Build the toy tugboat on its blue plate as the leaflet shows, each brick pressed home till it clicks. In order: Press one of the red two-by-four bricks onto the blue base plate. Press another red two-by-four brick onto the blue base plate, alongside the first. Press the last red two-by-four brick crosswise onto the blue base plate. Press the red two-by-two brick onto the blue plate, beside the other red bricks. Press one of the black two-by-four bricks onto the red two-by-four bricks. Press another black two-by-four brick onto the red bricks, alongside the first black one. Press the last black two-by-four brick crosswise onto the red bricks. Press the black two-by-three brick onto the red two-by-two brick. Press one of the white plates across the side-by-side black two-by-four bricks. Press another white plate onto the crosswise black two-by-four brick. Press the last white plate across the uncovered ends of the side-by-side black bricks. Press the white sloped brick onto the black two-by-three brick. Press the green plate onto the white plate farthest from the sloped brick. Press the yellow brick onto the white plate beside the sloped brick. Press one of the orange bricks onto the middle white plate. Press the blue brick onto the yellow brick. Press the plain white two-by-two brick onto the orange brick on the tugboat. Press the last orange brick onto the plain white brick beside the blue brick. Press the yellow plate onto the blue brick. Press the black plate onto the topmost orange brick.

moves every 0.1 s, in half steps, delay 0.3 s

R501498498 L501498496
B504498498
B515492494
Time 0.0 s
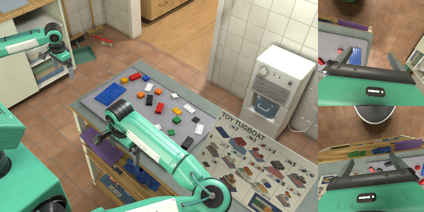C547 R472730405501600500424501566110e536690340 L388738528500600500424500565110e303695494

R503500497 L502498499 B528485490
R511504499 B539478486
B546474482
B548473481
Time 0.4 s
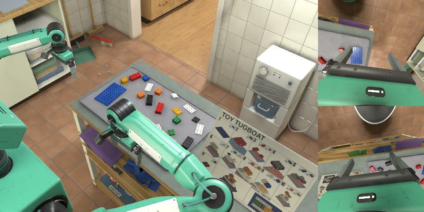C547 R475729405502600500425501566110e539690340 L393737529501600500425500566110e307695495

B544476483
B536481487
B524487491
B510494496
